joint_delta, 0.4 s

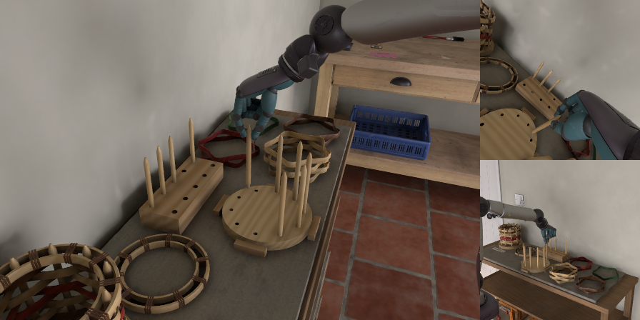R joints -10 16 -19 92 27 35 -33, 611 -7 180, 7 1 -100, 99 16 7, 0, tips 21 41 124, 22 62 125, 6 35 74, -9 33 67, -20 34 60. Torso joints 580. Base. Camera 390 637 525, 31 -80 -52, -93 -36 1

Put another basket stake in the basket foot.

R516491504520514495474500t501506498i500496499m500500500r500500500l501500500 B500500500
